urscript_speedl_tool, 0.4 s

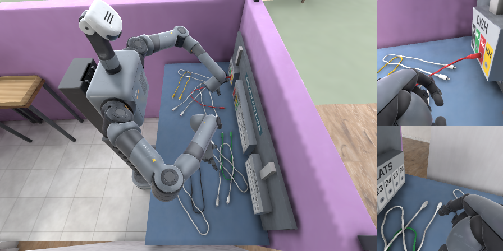R 100 842 329, 41 91 0, -16 8 -98, 71, tips 17 -13 122, 29 105 124, 6 44 75, -13 40 66. L 169 901 840, 42 91 4, 33 -11 -94, 6, tips 17 -30 108, 25 -62 109, 6 -44 75, -13 -40 67. Base. Camera 984, -3 85 53, 100 4 0

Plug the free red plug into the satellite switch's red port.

speedl(in_tool([0.000, 0.000, 0.000, 0.00, 0.00, 0.00]), a=5) # right
rq_move(66) # right
set_thumb([0.000, 0.000, 0.000]) # right
set_index([0.000, 0.000, 0.000]) # right
set_middle([0.000, 0.000, 0.000]) # right
set_ring([0.000, 0.000, 0.000]) # right
speedl(in_tool([-0.113, 0.128, 0.061, 0.01, -0.01, 0.19]), a=5) # left
rq_move(237) # left
set_thumb([0.000, 0.000, 0.000]) # left
set_index([0.000, 0.000, 0.000]) # left
set_middle([0.000, 0.000, 0.000]) # left
set_ring([0.000, 0.000, 0.000]) # left
set_base([0.000, 0.000, 0.000])
